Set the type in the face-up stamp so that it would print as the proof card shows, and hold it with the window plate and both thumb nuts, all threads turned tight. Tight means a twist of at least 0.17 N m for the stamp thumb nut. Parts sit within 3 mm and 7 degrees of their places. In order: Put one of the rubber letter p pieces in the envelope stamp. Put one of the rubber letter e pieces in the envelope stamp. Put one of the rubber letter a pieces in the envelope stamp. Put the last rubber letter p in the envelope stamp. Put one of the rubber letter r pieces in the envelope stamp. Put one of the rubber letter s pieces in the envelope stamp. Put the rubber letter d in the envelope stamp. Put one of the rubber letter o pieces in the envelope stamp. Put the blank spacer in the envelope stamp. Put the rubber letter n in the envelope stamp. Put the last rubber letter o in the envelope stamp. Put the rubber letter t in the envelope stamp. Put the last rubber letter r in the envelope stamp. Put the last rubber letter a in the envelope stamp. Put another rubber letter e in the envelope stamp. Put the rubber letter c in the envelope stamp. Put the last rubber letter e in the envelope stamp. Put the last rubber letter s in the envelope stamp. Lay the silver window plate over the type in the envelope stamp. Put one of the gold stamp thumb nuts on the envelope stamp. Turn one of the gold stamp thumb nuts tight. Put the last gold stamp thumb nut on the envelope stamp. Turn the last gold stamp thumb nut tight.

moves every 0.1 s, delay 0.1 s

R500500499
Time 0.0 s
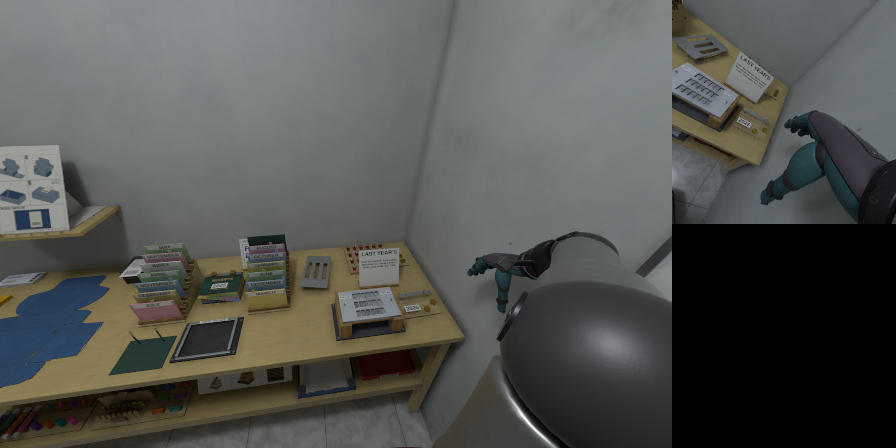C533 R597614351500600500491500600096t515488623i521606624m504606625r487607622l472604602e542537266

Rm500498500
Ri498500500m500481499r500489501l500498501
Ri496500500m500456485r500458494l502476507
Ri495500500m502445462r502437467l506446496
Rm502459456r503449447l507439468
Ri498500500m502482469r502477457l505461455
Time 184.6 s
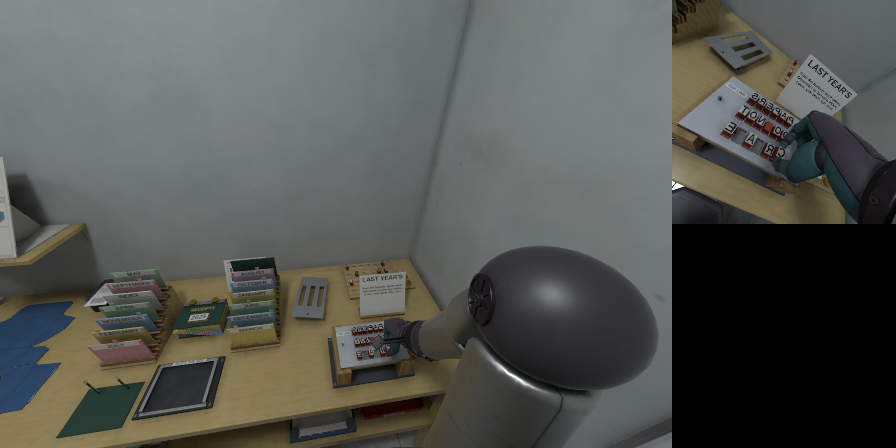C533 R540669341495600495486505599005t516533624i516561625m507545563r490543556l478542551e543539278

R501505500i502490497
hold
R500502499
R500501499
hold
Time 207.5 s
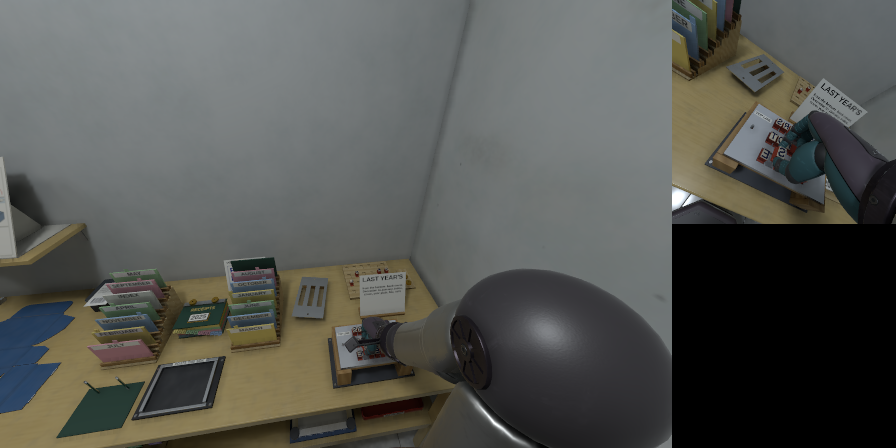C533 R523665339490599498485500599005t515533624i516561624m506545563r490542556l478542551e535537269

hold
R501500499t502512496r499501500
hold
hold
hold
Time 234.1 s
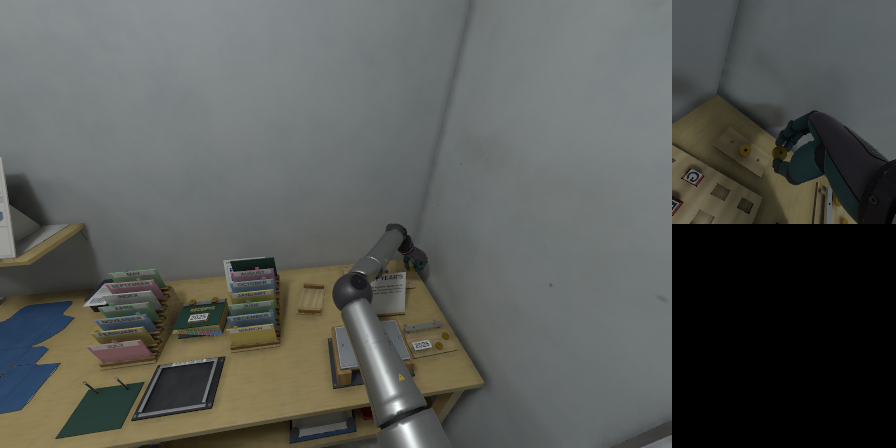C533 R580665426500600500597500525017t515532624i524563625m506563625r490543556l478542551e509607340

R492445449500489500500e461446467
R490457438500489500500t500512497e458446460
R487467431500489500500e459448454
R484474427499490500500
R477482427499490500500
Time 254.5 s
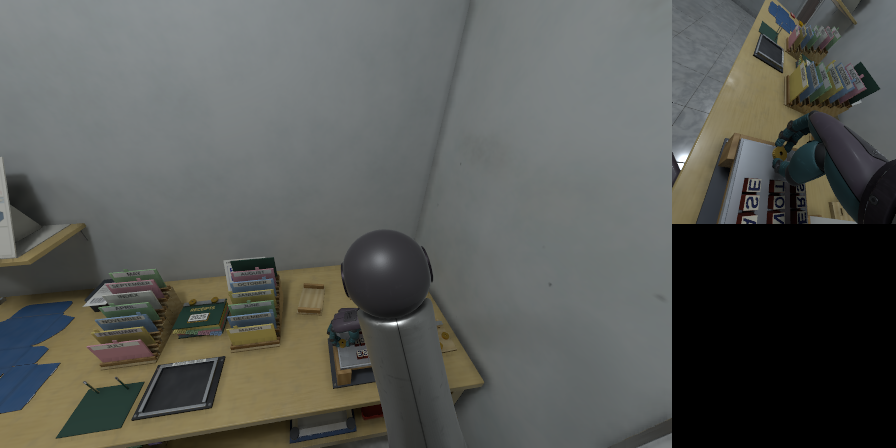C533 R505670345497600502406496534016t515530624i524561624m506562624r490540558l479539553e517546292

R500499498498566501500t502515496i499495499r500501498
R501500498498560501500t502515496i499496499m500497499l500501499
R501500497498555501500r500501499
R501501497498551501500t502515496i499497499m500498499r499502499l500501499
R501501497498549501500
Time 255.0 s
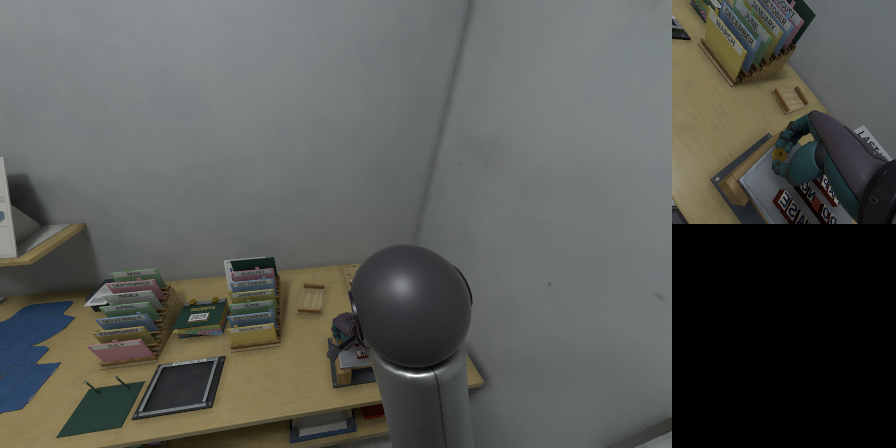C533 R505670346497600502460497592017t515530624i523561625m506562624r490542556l478541551e515542278

R501501497498549501500m500496499
R501500498498548501500t502516495i499494498m500495498
R500500499498553501500i499493498m500494498
R500499499499561501500t501516495i499492498m500493498e418548452
R499499499499568501500t501517494i499492497m500493497
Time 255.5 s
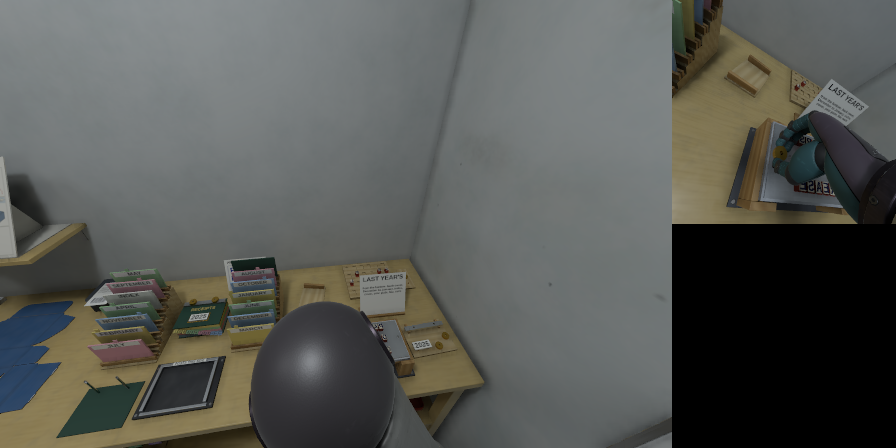C533 R506670345497600501524500597017t516531624i523563625m506562624r490543556l478542551e491551263

R499499499499572501500
R499499500499573501500
R499499500498573501500t501518494i499492498
R500499500498573501500t502520493i499491497m500492497
R500499500497574502500
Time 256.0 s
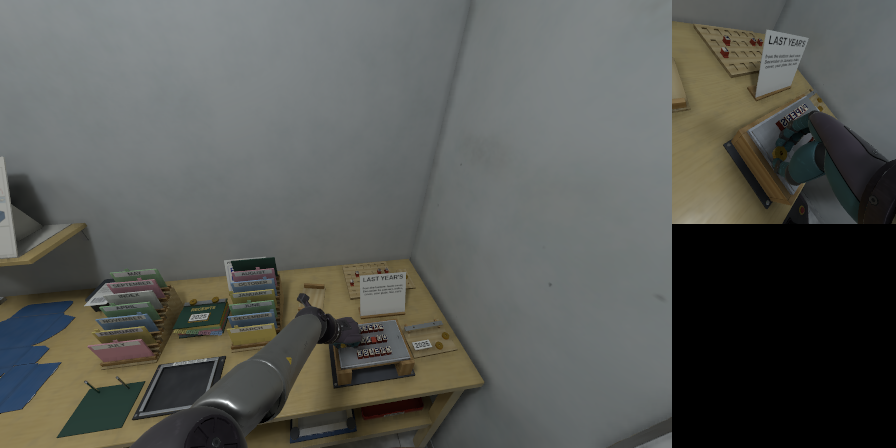C533 R506670346497600502592502538016t515531624i524562625m506563624r490543556l478542551e468572259

R500500500497574502500t503521493i498490497m500491497
R500500500497574502500
R500500500497573502500t503520493i498491497
R500499500497573502500t502518494i498492497e505523562
R501499500497573502500t502516495i498492498m499492498
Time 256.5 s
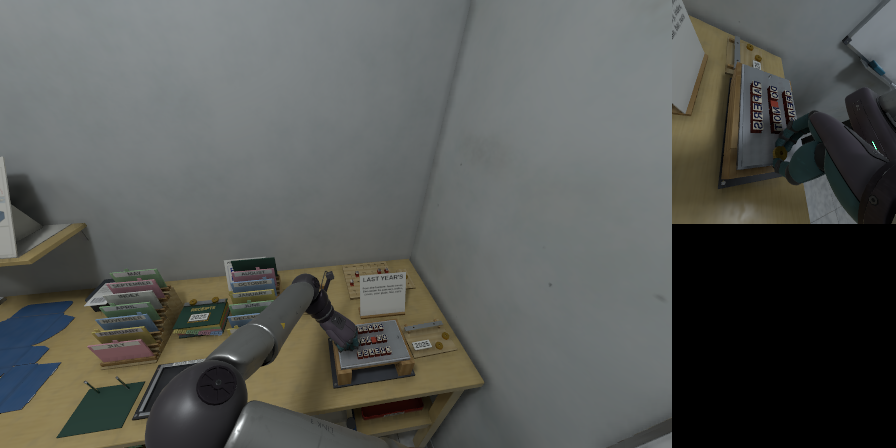C533 R506671346497600503584504446016t515531624i524562625m506563624r490543556l478542551e464584280

R501500500497573502500
R501500500497573502500t502515495i499492498m500493498
R501500499497573503500t502513496i499493498m500494498e520505544
R501499500498560502500t501506498i500497499m500497499
R501499500499541502500t500499500i500501500m500501500
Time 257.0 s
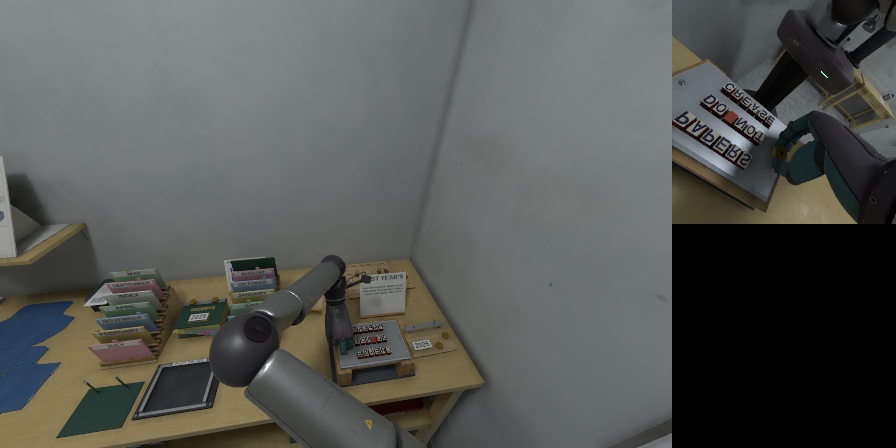C533 R506670345498600502504502400017t515531624i524562625m506563625r490543556l478542551e470587299

Rt500498500i500503500m500503500
R500500499500510501500t500496500i499505500m500504500
Rt500492500i499508500m500508500r500499502l500499501
Ri500507500m500506500r500498506l501498505
R501499499i500504500r500499505l501499504
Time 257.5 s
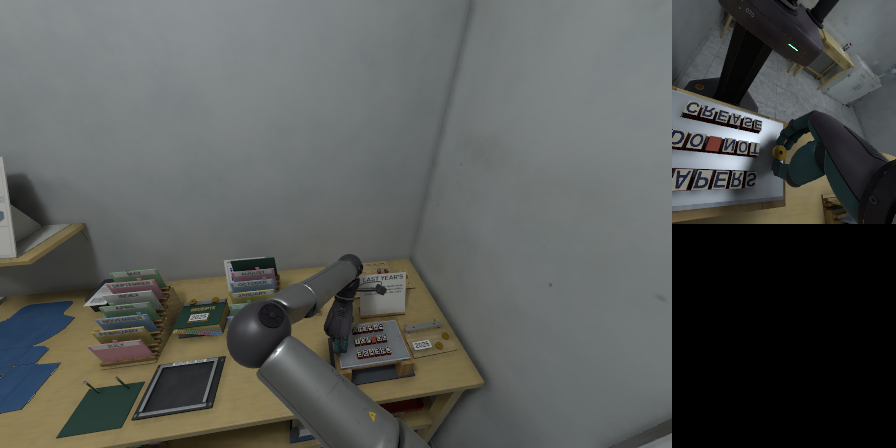C533 R506671345497600502477501403030t515525624i523570625m506570625r490542557l478541551e471587301

Rr500499503l500500504
R501499499500499500500r501498504l500499504
R501498499501484500500l501499504
R501496499501463500500r500499503
R500494499502443499500r500500502e485498471
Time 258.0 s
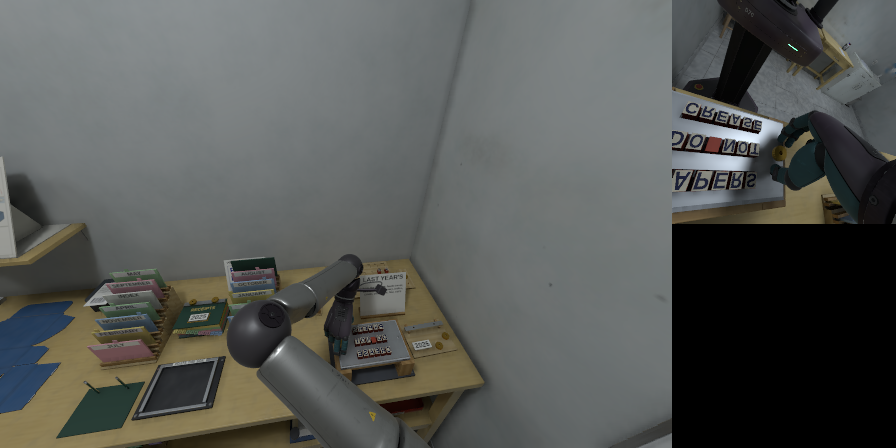C533 R506670345497600502483501401035t515522624i523572625m506572625r491539564l479539558e470587299

R499491499502432499500l500500501e482495460
R499491499502428498500r500501501e481492451
R500492499502427498500e484488445
R501495499502426498500e488485440
R501497499502426498500
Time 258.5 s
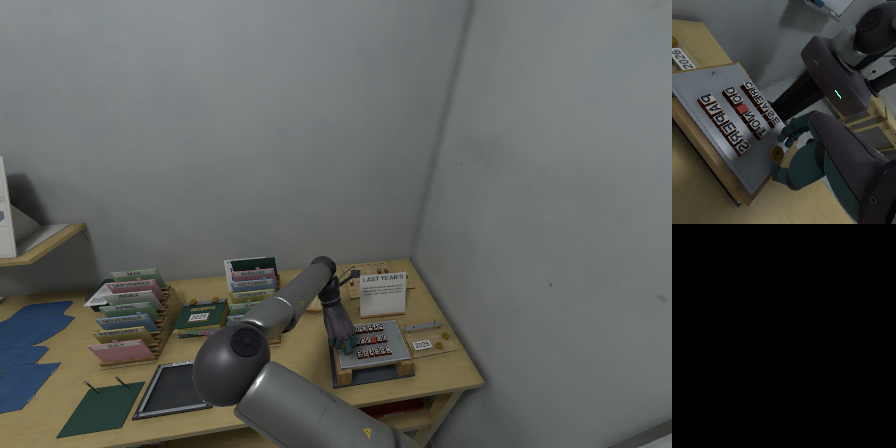C533 R506668345496600502565504424036t515522624i523572625m506572625r490540566l479539560e465583282

R500498499503425498500
R500498499503425498500
R500499498503425498500
R501499498503426498500
R501500498503426498500
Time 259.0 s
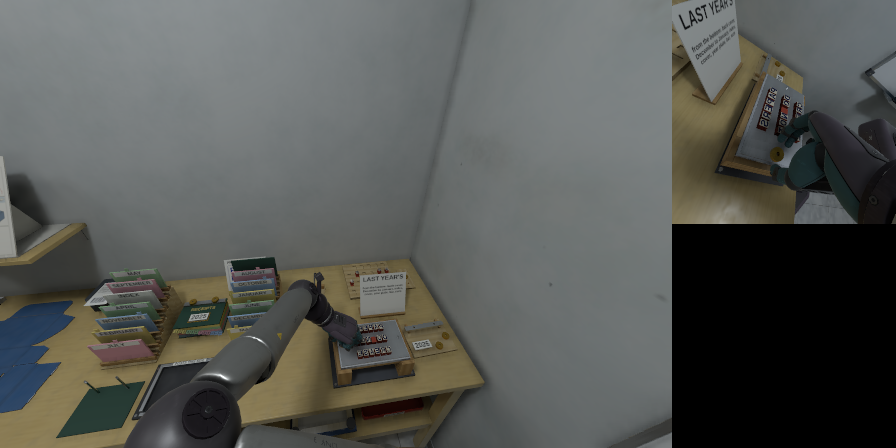C533 R506667346496600501599504513036t515522624i523572625m506572625r490540566l479539560e469571260

R501500498503426498500
R501500497503426498500
R501501497503426498500
R501501497503431499500
R501500498503438500500
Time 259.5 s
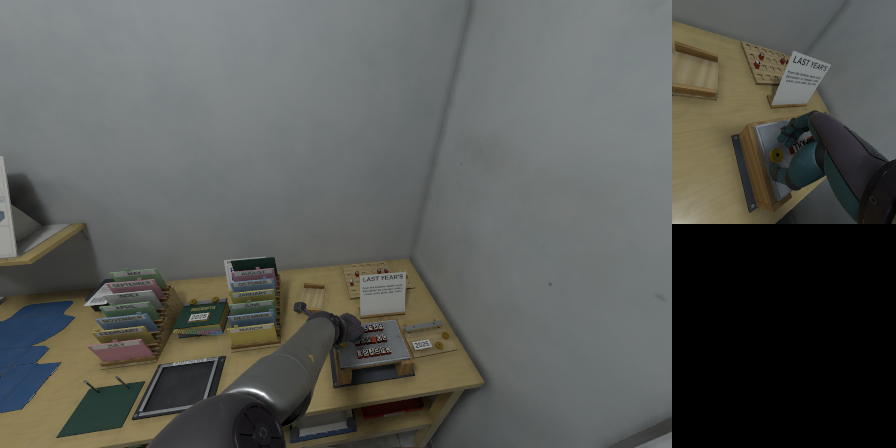C533 R506668346498600500544501590036t515522624i523572625m506572625r490540566l479539560e491551260

R500498498503445501500e579465541
R499497499504449501500e567477536
R499497499503452501500e553486531
R499498498502453501500
R500499498501451500500
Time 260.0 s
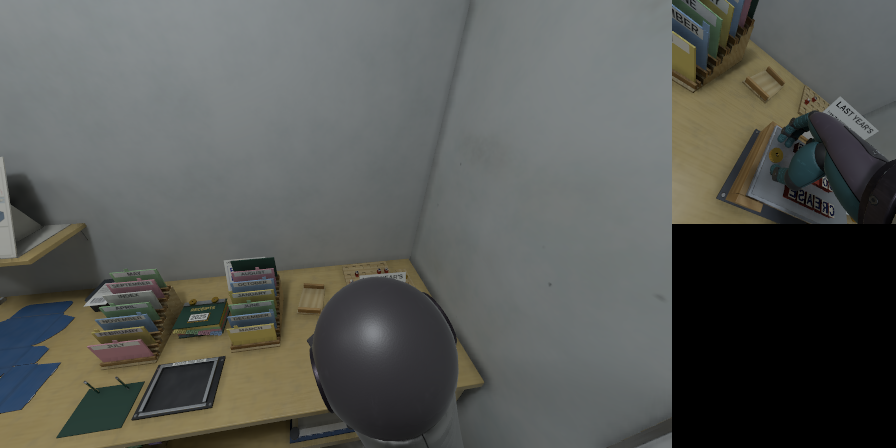C533 R506668346498600502474497597036t515522624i523572625m506572625r490540566l479539560e515541275

R501503498501443499500e510507538
R502507498501435499500
R503510497501430499500
R504510496501427499500t500510500i501490500m500496500
R504507497501426499500
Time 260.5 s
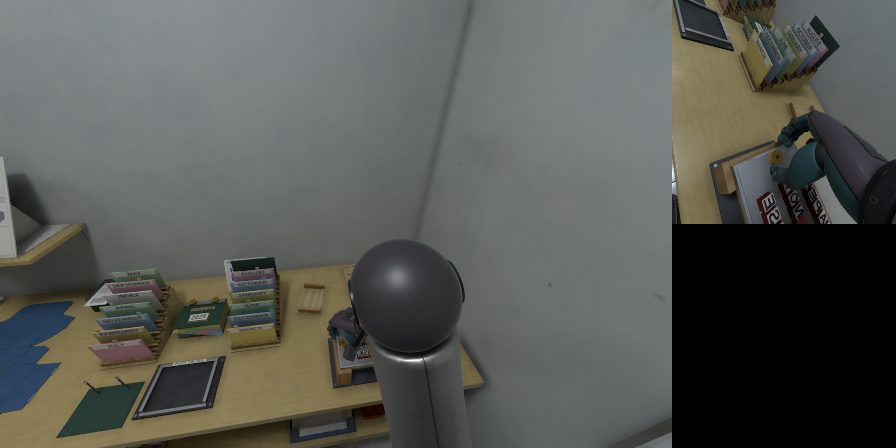C533 R505669346497600503413496549035t515522624i523572625m506572625r490540566l479539560e516546291

R504504498501436499500t500505500i500495500m500496500
R503501499500456499500t500497500i500497500m500495500
hold
R502500499m500496500
Rt500509498i499497499m500498499l500500499
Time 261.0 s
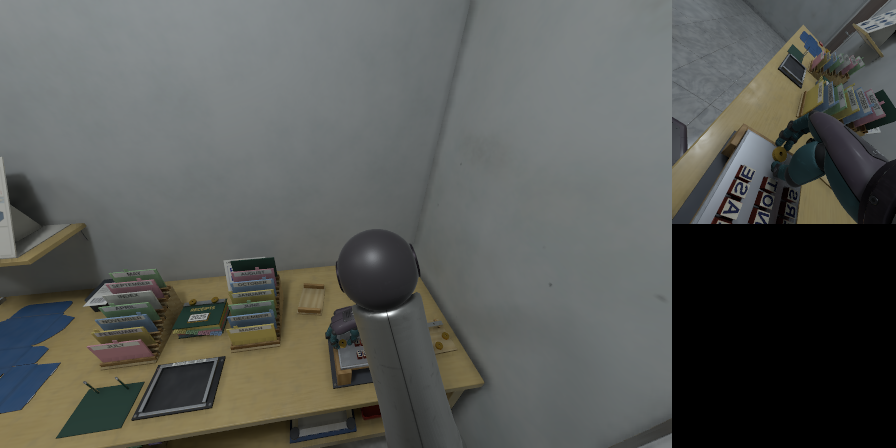C533 R506670345497600502401497485024t515525624i524563626m506564625r490540566l479539560e514551301

Rt502522494i498491497m500493497r500500497l500500498
Rt503533488i497485494m500488494l501500497
Rt503530488i497484494m500486494r500500497
R500499500500510501500r500500497l501501497
R500499500499530501500t502526490r500500497
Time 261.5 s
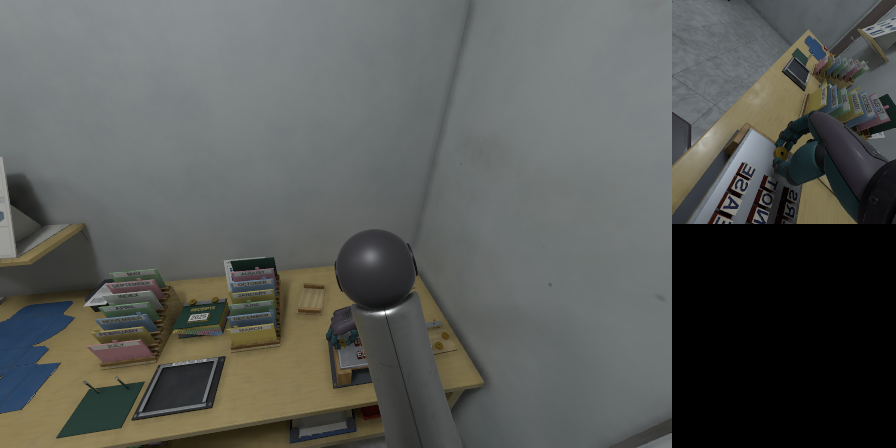C533 R506671345497600502401497484015t516532623i523561625m507563624r490540563l479539557e514551301

R500499500499550501500t502524491i499487496m499488495r500500497l500500498
R500499500498564501500t501521492i499489496m499491496r500500497l500500498
R500499500498570501500t500517494i499492497m499493497l500500498
R500499500498570501500t500514496i498494498m500495498r500501498l500501498
R501500499498568501500t500512497i499496499m500496499l500501498
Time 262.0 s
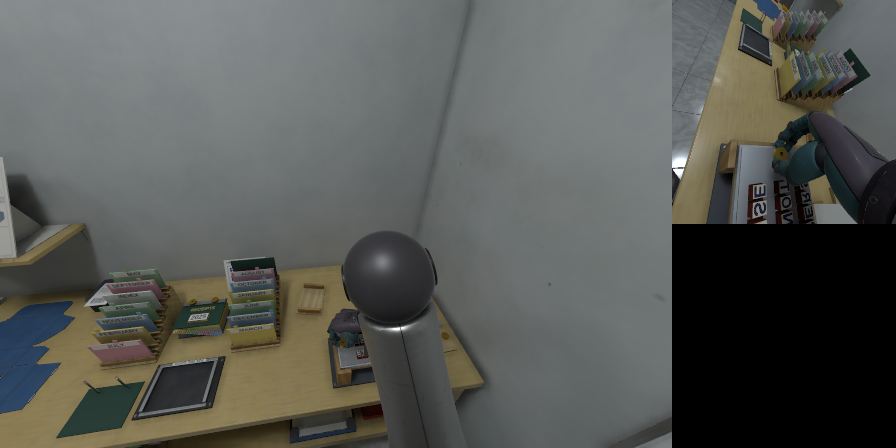C533 R505670345497600502413496549016t516530624i524560625m506562624r491540558l479540553e517545289

R502500499498563501500t500512497m500497499r499501498
R502500498498558501500i499497499m500498499r499501499l500501499
R502501497498554501500
R502501497498551501500t502512497r500502499
R502501497498550501500t503513497i499496499m500497499
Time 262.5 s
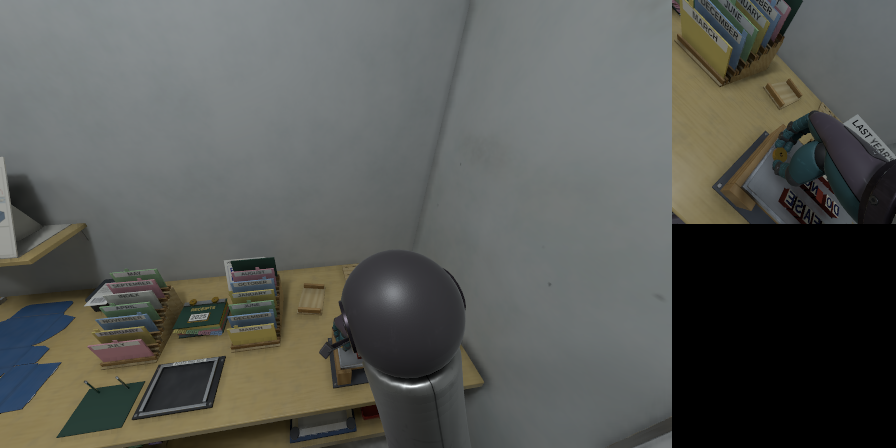C533 R505670346497600502473497596017t514530624i524561625m506563624r490542557l478541551e511543276

R501500498498552501500t503513496i499494498m500495498
R501500498498559501500t502514496i499492498e417541448
R500499499499565501500t501513496
R500499499499570501500i498492497
R499499499499572501500e432562478
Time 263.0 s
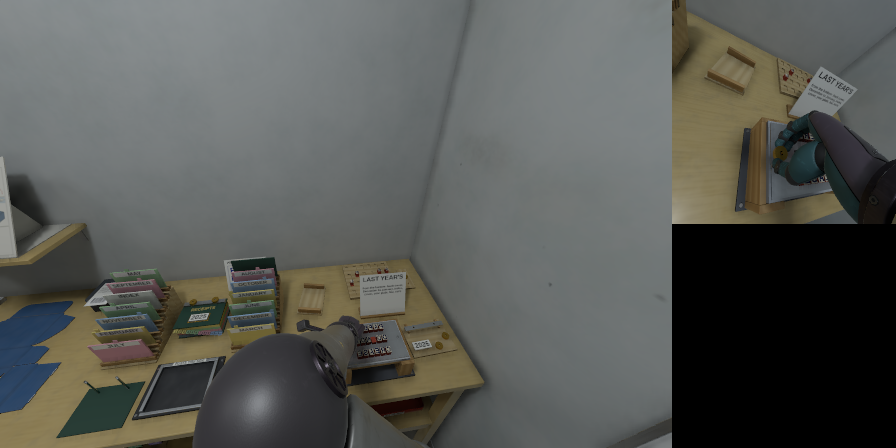C533 R506671345497600501546501589016t515531624i524561625m507563624r490543556l478542551e483557258

R499500499499573501500
R499500499498573501500t503514496m499494498
R499500499498573501500t503516495i499492497m499493498
R499500500497573501500i498491498
R500500500497573502500i498490497
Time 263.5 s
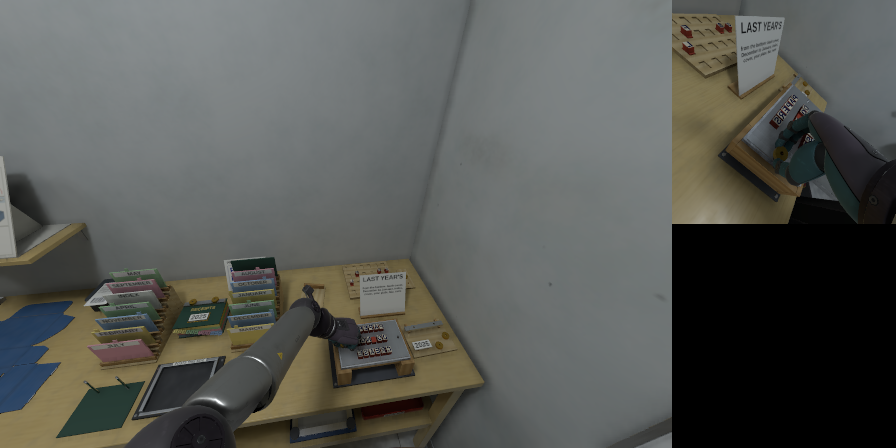C533 R506670346497600503599503513016t514531624i524562625m506563625r490543556l478542551e465577263

R500500500497573502500t504516495m500492497
R500500499497572502500t504515495i498490497m500493497
R500500499497572503500t504514496i498491497
R500500499497572503500
R501500500497573503500t502513496m500494498e518510555
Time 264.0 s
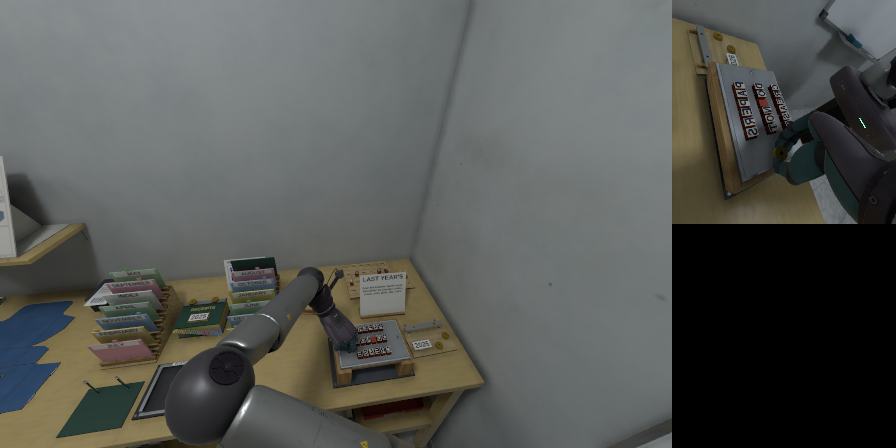C533 R506671346498600503567504426016t516532624i524562625m506563624r490543556l478542551e465586286

R501500500497573503500
R501500500497566503500t501508498i499494498m500497499
R500499500498547503500t500501500i500499500m500499500
R500500500499528502500t500498500i500502500m500502500
Rt500496500i500504500m500504500
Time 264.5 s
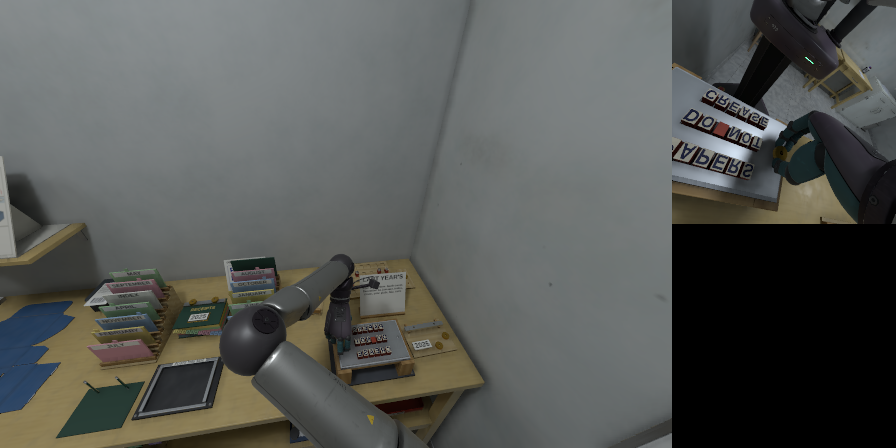C533 R506671345497600501489501401018t516530624i524563626m506564625r490543556l478542551e471587300

Rt500493500i500509500m500507500r500499501l500499501
R501499499t500493500i499509499r500499502l500499504
Rt499495500i499508499r500498506l500499503
Ri500503500r500499504l501499506
Ri500499500
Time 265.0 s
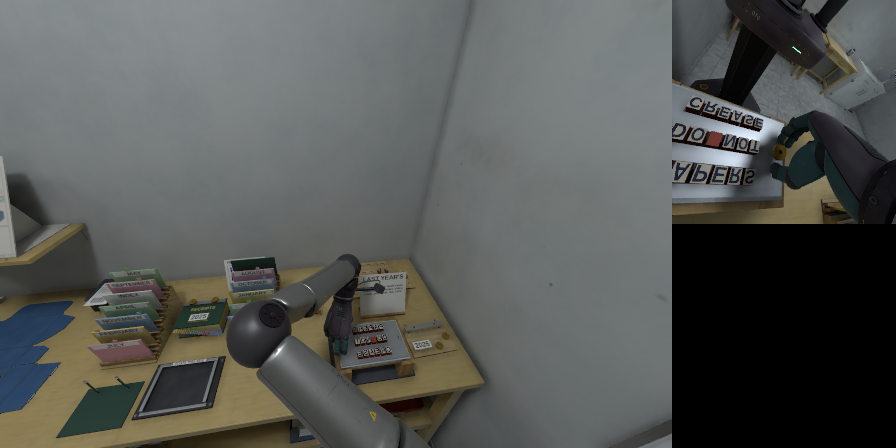C533 R506671346497600502482501402035t515523624i523574625m506571625r490541560l478540554e471587301

R501499499501492500500r500498503l501499504
R501497499501471499500i500498500r500498503l500500502e490502486
R500495499502449499500r500499503l500500501
R500492499502432499500m500501501
R500491499502425499500r500501501e481491449
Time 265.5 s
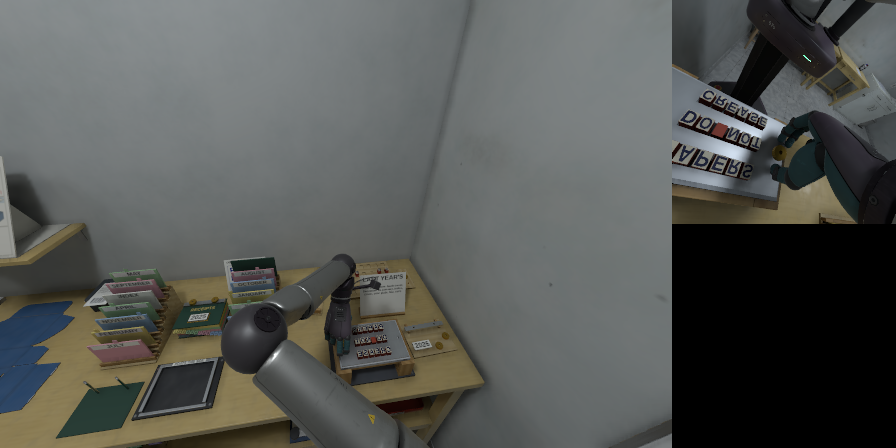C533 R506670345497600502513503401035t515522624i523572625m506571625r490539564l478539559e468586294

R500492499502423498500r500501501
R500494499503422498500r500501501
R500496499503422498500
R500497498503421498500
R501498498503421497500
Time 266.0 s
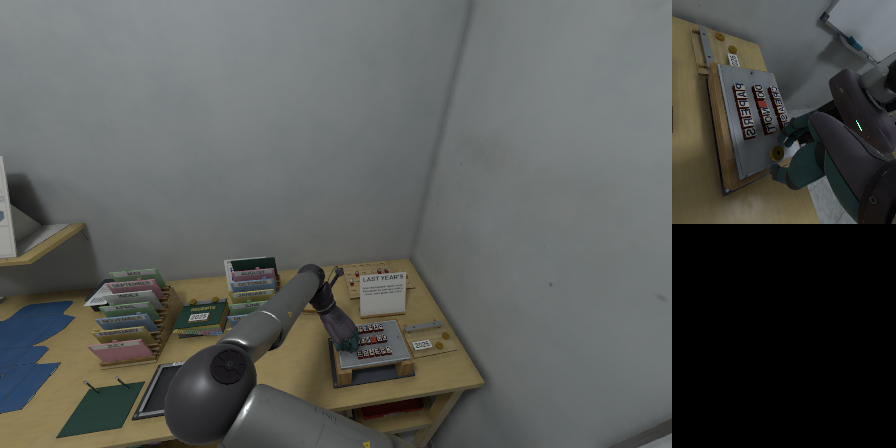C533 R506668346495600502591505459035t515522624i523572625m506572626r490540566l479539559e465579271

R501499498503421497500
R501499498503422497500
R501500498503422498500
R500500498503422498500
R501501497503424498500
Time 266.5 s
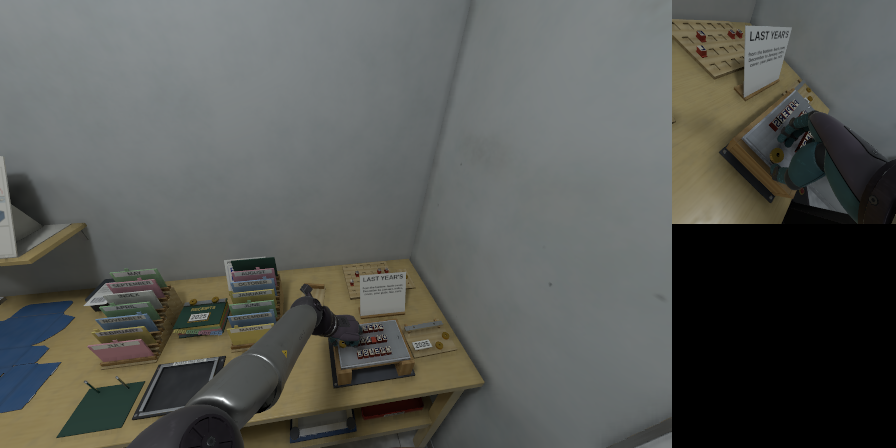C533 R506668346496600501582502558035t515522624i523572625m506572626r490540566l479539559e478562256

R500501497503429499500
R501500497503435499500
R500499498503441500500e580460542
R500498499503446501500e572471540
R499497499503450501500
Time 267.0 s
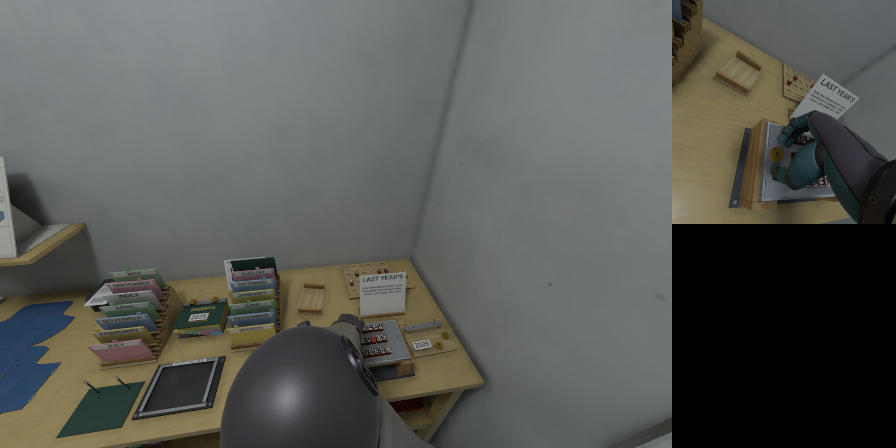C533 R506668345498600501506499600035t515522624i523572625m506572626r490540566l479539559e505544269

R499498499502450501500e547490533
R499501499502448500500
R500504498502444500500
R501507497501438500500
R502509497501431499500t500501500i500499500m500497499
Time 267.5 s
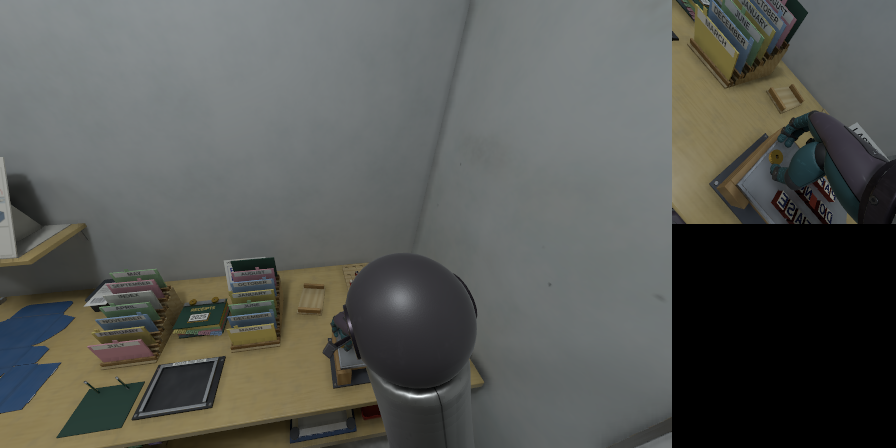C533 R505668346497600503441496580035t515522624i523572625m506572626r490540566l479539559e517543283

R504508497501426499500t500509500i500490500m500494499
R505506497501425498500m500495500
R505503498500439499500t500498500i500496500m500496500
Ri500498500m500496500
R503501499499481500500t500505499i500498500m500498499
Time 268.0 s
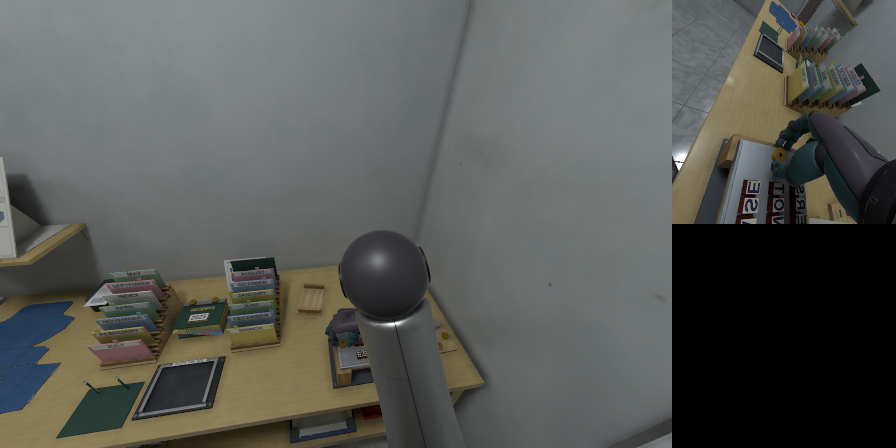C533 R505671345497600503400497502025t515525624i524564625m506566625r490540566l479539559e515550299

Rt501519496i499492498m500494498r500500498l500500498
Rt503531490i498487495m500489495r500500497
Rt503527490i498486495m500489495l501500497
R500500500500501500500t501521493i498488496m500490496r500500497
R500499500500516500500t501520493r500500497l501501498
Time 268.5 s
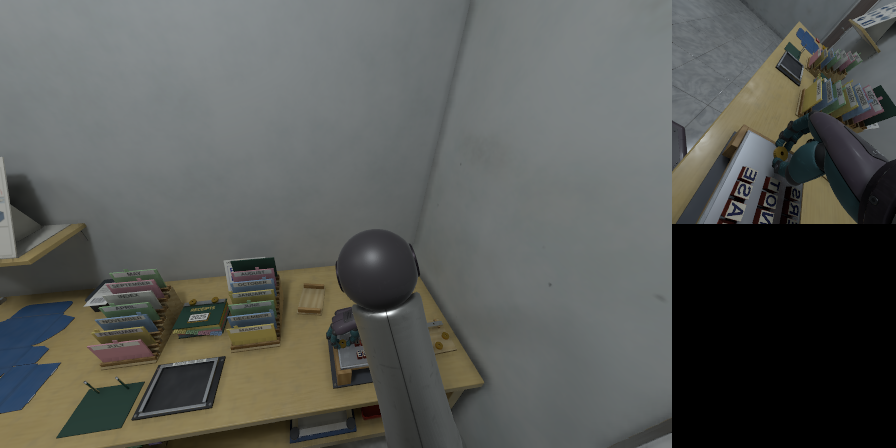C533 R506671345497600501400497492016t516532623i524561625m506563624r490540563l479539557e514551301

R499499500499537500500i498489496l500500498
R500499500499556501500i498490497r500500497l500500498
R500499500499566501500
R500499500498568502500t501520493i499491497m499493497r500501497l500501498
R501500499498566501500t500518494i499493497m499494498l500501498
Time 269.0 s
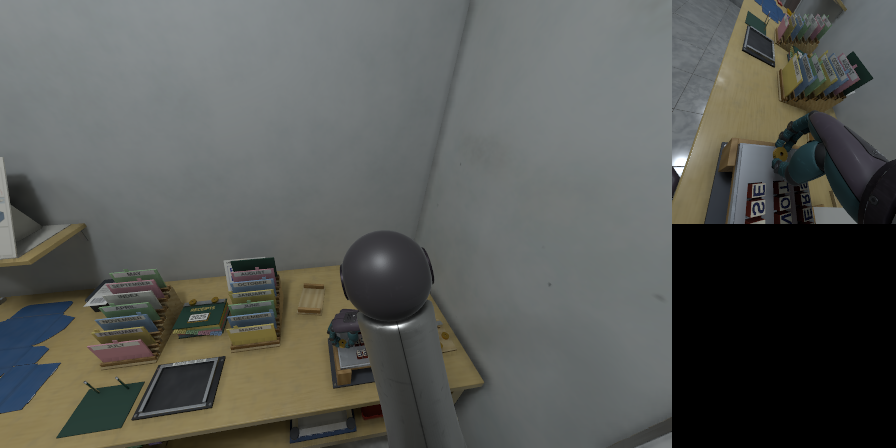C533 R505671345497600502411496545016t516530624i523560625m507562624r490540559l479540554e516545290

R501500499498562501500t500517495i499494498m499495498l500501498
R501500498498557501500t500517495i499495498m500496498r499501499e486494465
R501500498498553501500t500516495m500496499r499501499l500501499
R502500498498551501500t501516495
R502500498498551501500t502516495m500495498r500501499
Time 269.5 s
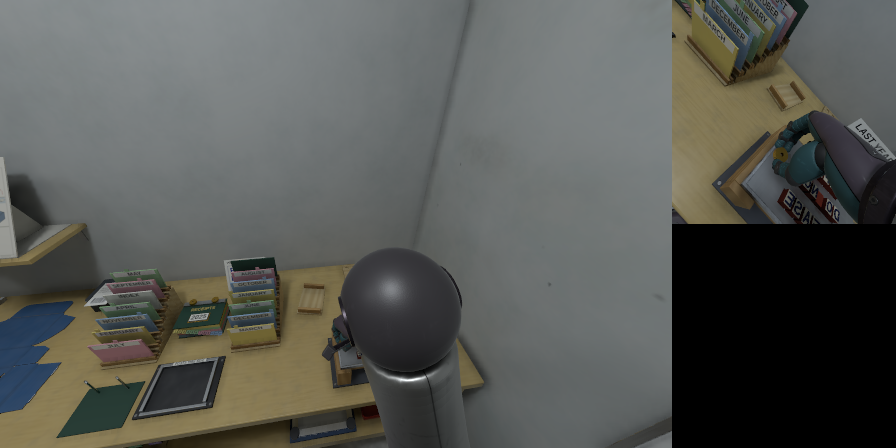C533 R505671346497600502468497595017t514530624i524560624m506563624r490542557l478542551e511543277

R501500498498551501500
R501500498498553501500
R500499499499559501500t503517495i498492498m500492497e422544451
R500499499499565501500t503519494i498491497
R499499499499570501500m499491497r500501500
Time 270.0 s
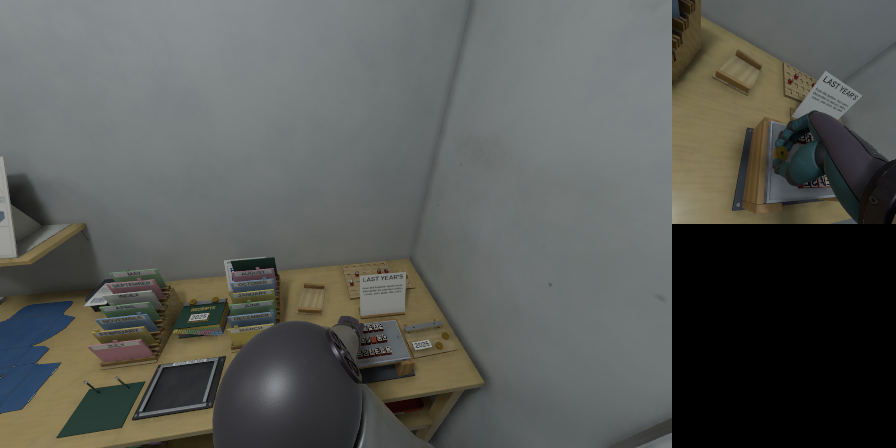C533 R506671345497600501537501593016t515531623i524561625m506563624r490542556l478542551e486554260

R499499499499572501500t502518494
R499500499498573501500
R499500499497573501500t502516495i498492497m500492497
R500500500497573502500
R500500500497572502500
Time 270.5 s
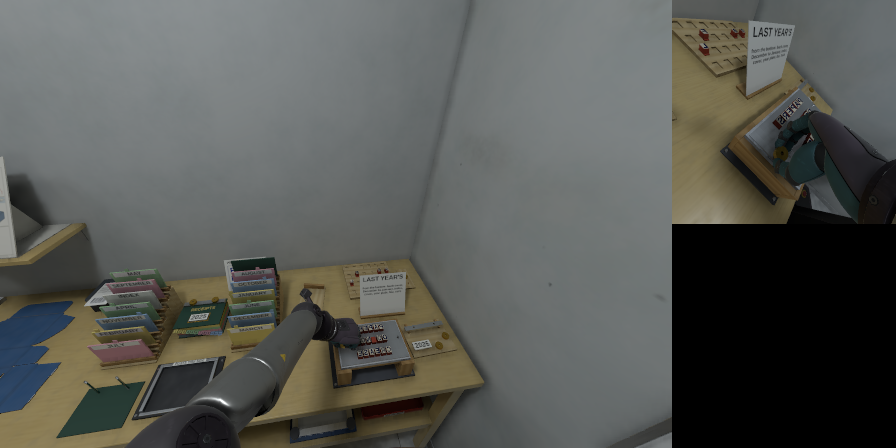C533 R506671346497600503597503523016t515532623i524561625m505563624r490543556l478542551e466575262

R500500500497572502500
R500500500497572502500
R500500500497573502500e504523563
R500500500497573502500
R501500500497573503500
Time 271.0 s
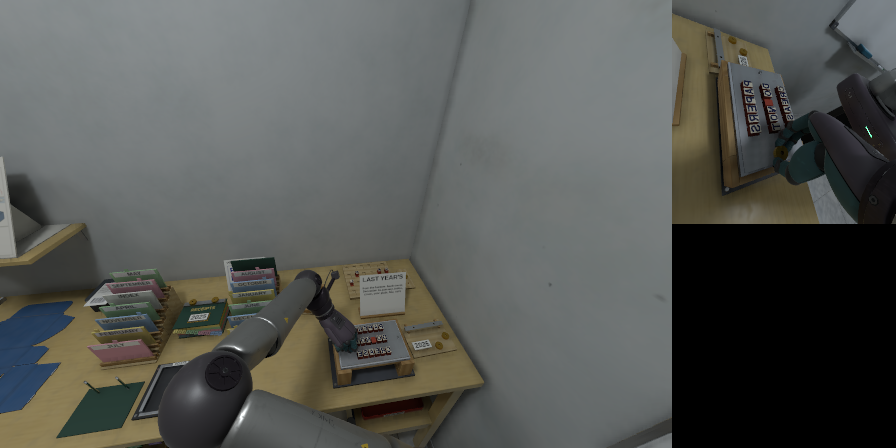C533 R506671346498600503574504433016t516532623i524562625m505564624r490543556l478542551e464585284

R501500500497572503500
R501500499497572503500e521504545
R500500499498565503500t500509497i498494498m500495498
R500500499498548503500t500502500i500499500m500499500
R500499500499529502500t499499500i500502500m500502500
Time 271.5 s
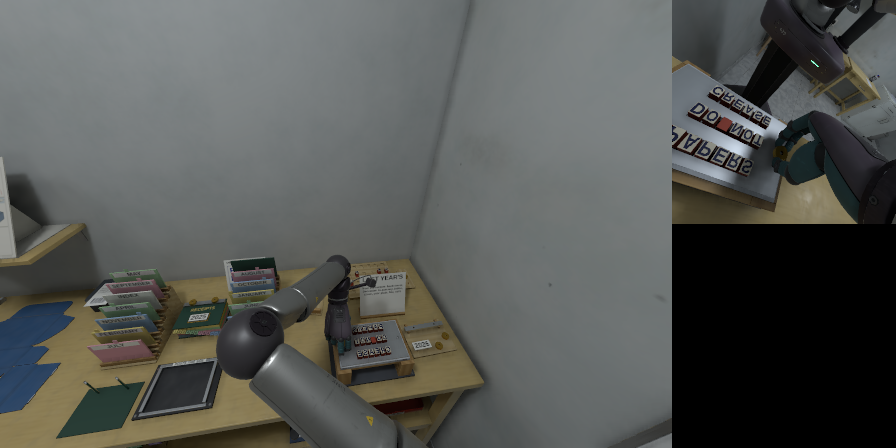C533 R506671345498600502491502400017t517531624i524562625m506563624r490543556l478542551e470587300

Rt499497500i500504500m500505500
Rt499494500i500508500m500508500r500499501l500499501
R502500499t499492500i499508500m500506501r500500503l500500503
Rt499494500i499508500r500498506l501498505
Rr500499503l500499503
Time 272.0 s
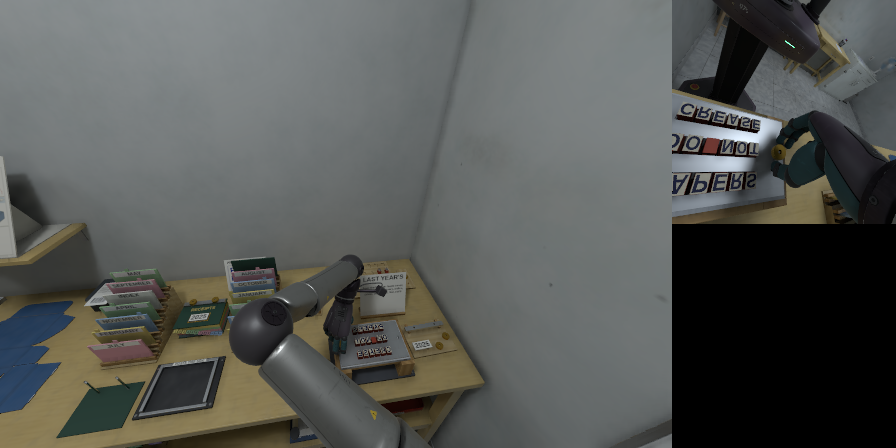C533 R506671346497600501473501404032t515524624i524571625m506571625r490543558l478541553e472587302

Rm501501500r500497504l501498505
R501499499501492500500i500502501r500499505
R501497499501472500500e491502487
R500495499502451499500i500501501r500500502l500500502
R500493499502436499500r500500501l500500501
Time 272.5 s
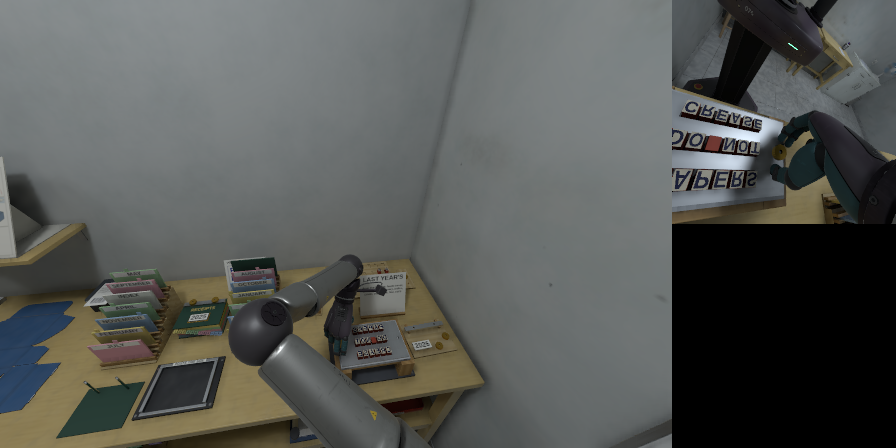C533 R506671346497600502487501401037t515522624i523575626m507572625r490540565l479539559e470587299

R500491499502429499500i500498500e481493455
R500492499502427499500i500497499
R500494499502426498500
R500496499503426498500i500499500
R500497499503425498500
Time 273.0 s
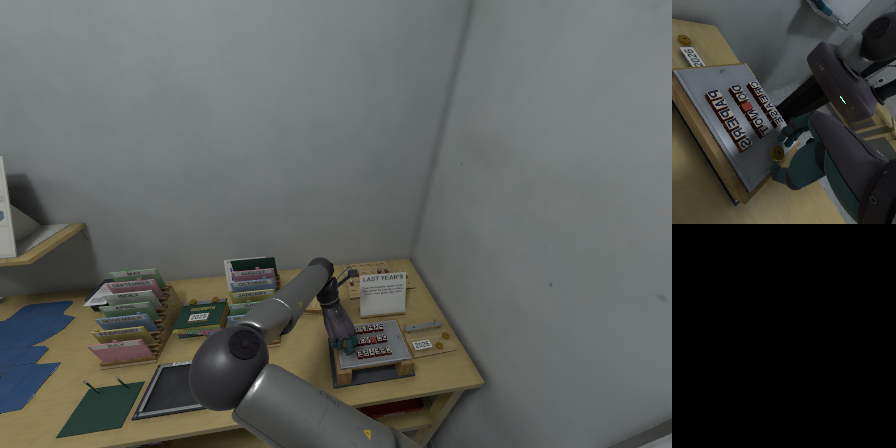C533 R506668345496600502571504430035t515522624i523572625m507572625r490540566l479539560e465582280

R500498499503425498500
R500499498503425498500
R500499498503426497500
R501500498503426497500
R501500498503426498500
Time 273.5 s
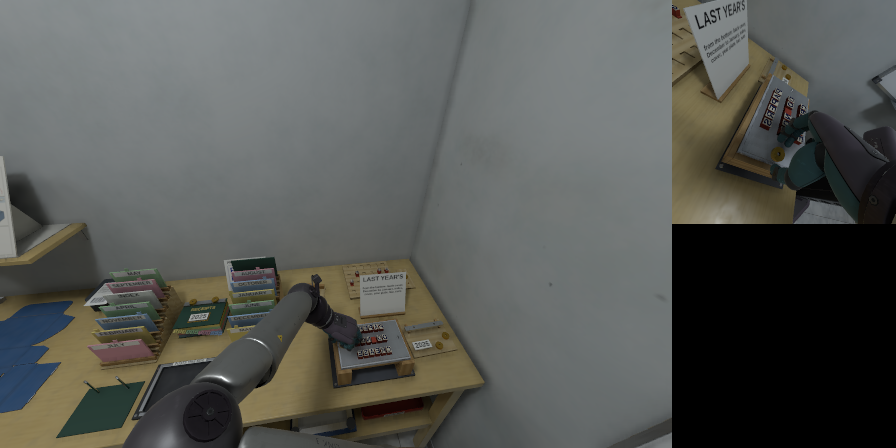C533 R505668346496600502598504521036t515522624i523572626m507572625r490540566l479539560e470570259

R501500497503426498500
R501500497503426499500
R501500497503428499500
R501500498503434499500
R500500498503439500500e579460542
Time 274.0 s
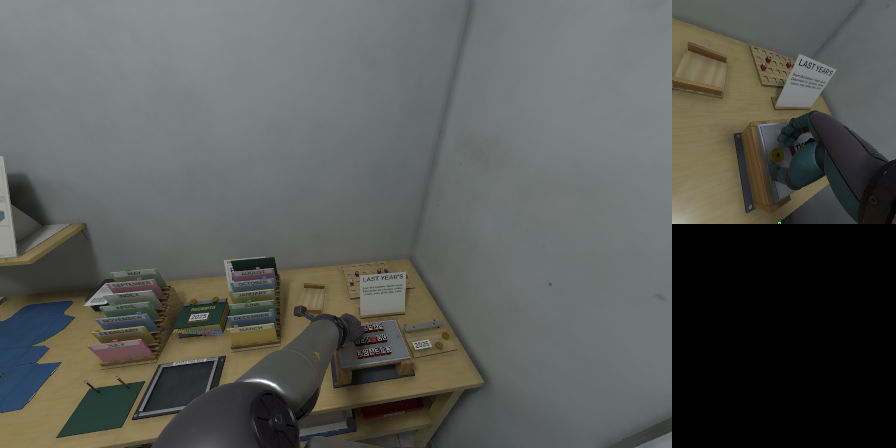C533 R506668345497600500538501592036t515522624i523572626m507572625r490540566l479539560e493549262

R500498499503445500500e571471541
R499498499503448501500e560481537
R499497498502450501500
R499499498502448500500e533497533
R500502498502443500500
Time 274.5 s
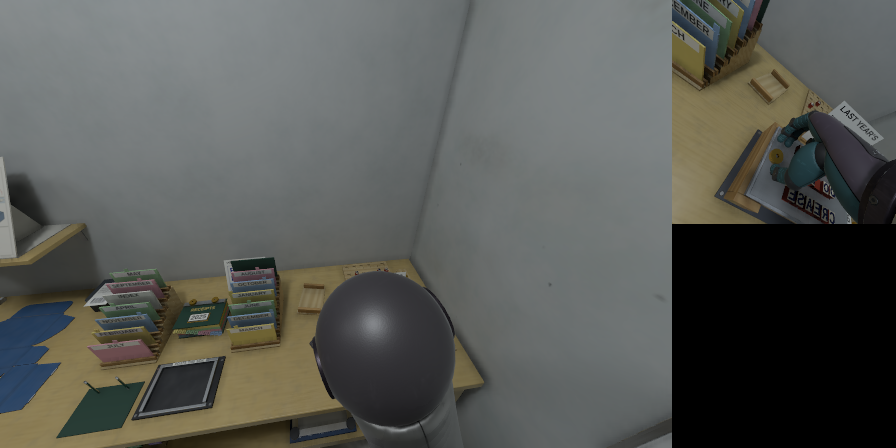C533 R505668346498600502467497594036t515522624i523572626m507572625r490540566l479539560e515541276

R501506498501436499500
R503510497501431499500
R504510497500428499500t500508500i500495500m500495500
R504507497500427499500t500510500
R505504498500435499500t500505500i500494500m500495500
